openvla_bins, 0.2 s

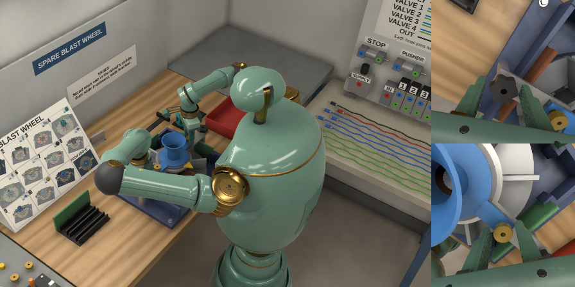R -101 -21 1937, -4 72 69, -38 -65 66, 35. L -262 140 1769, -5 72 69, 28 -66 70, 50. Base. Camera 1438, 5 -73 -69

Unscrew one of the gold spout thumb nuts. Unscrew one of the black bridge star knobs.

128 129 128 124 196 191 80 128 128 128 125 193 192 115 128 128 128
